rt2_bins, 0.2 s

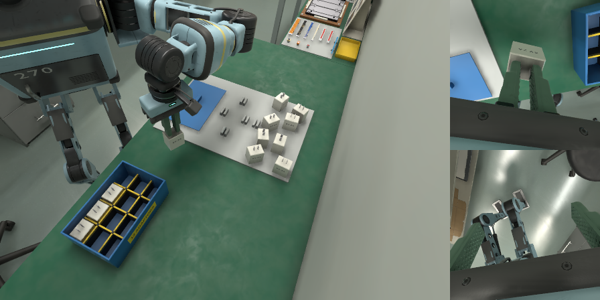R 280 -298 257, 0 0 -100, -26 -97 0, 110. L 460 244 156, 0 0 -100, 21 -98 0, 13. Base. Camera 908 152 682, -51 29 -81, 43 90 5

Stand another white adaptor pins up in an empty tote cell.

0 128 128 128 128 128 128 0 132 91 126 128 128 157 254 128 128 128
